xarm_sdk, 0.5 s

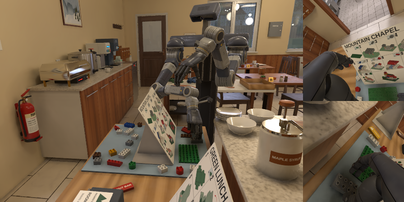R 525 52 52, 0 0 -100, 91 40 0, 44, tips 15 18 124, 24 77 125, 6 77 125, -10 40 66, -21 39 60. L 616 21 358, 0 0 -100, -64 76 0, 96, tips 15 12 123, 21 -106 124, 4 -106 125, -13 -107 122, -28 -104 102. Base. Camera 1532 240 548, -88 -39 -29, -40 92 -3
right.set_servo_cartesian([525.2, 52.4, 51.5, 180.0, 0.1, 113.8])
right.set_gripper_position(393)
right.move_thumb(15.2, 17.8, 124.4)
right.move_index(23.7, 76.8, 125.4)
right.move_middle(6.0, 77.5, 125.3)
right.move_ring(-9.8, 40.3, 66.3)
right.move_little(-21.0, 38.8, 59.5)
left.set_servo_cartesian([616.4, 20.7, 357.6, -179.9, 0.1, -139.9])
left.set_gripper_position(850)
left.move_thumb(15.0, 12.0, 123.1)
left.move_index(21.1, -105.7, 124.2)
left.move_middle(4.0, -106.2, 125.3)
left.move_ring(-12.6, -106.9, 121.5)
left.move_little(-28.2, -104.4, 102.2)
base.move(0.0, 0.0, 0.0)

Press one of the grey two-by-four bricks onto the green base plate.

right.set_servo_cartesian([525.4, 52.8, 46.0, 179.9, 0.0, 113.7])
right.set_gripper_position(402)
right.move_thumb(15.2, 16.2, 124.4)
right.move_index(23.6, 76.6, 125.3)
right.move_middle(6.0, 77.4, 125.4)
right.move_ring(-10.2, 40.3, 66.7)
right.move_little(-20.8, 38.9, 59.7)
left.set_servo_cartesian([616.6, 21.1, 357.4, -179.9, 0.1, -139.9])
base.move(0.0, 0.1, 0.0)
